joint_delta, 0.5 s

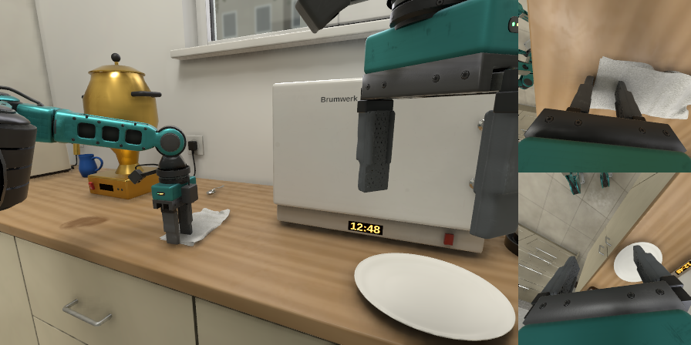R joints 117 3 -90 78 -64 96 -103, 405 61 215, 0 0 -100, 0 100 0, 94. L joints 74 115 -84 118 91 -79 -34, 236 513 15, 1 1 -100, 61 79 1, 40. Torso joints 138. Camera 217 -95 280, 32 92 -22, 94 -33 -2

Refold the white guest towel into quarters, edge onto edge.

R500498500498500501499500 L496491494484497510494480
